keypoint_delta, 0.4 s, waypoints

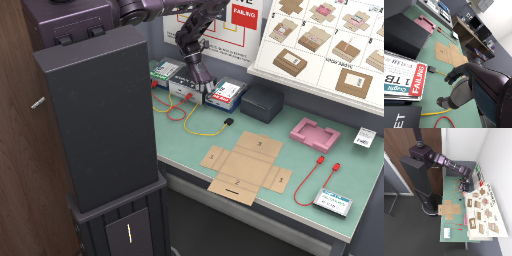R 29 1039 1371, 0 100 0, 52 0 -86, 39, tips 13 14 105, 20 65 105, 6 65 105, -8 34 56, -18 33 50. Base. Camera 1138, -1 66 75, 100 1 0

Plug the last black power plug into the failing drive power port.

R584517444487499482513499517t499500500m500500500l500500500 B500500500
